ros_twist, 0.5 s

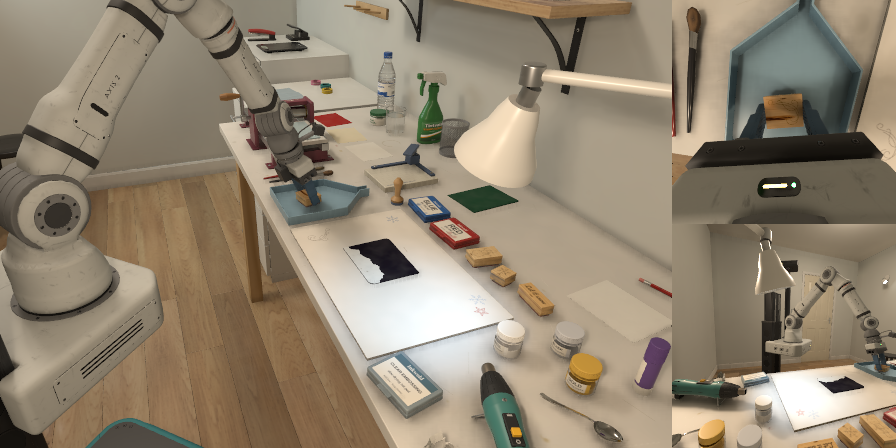R 620 -167 23, 31 -19 -93, -53 -85 0, 50. Camera -380 -691 583, 79 36 -49, 41 -91 0

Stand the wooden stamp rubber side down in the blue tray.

twist: {linear: {x: 0.000, y: 0.000, z: 0.000}, angular: {x: 0.00, y: 0.00, z: 0.00}}
gripper: {position: 0.071}
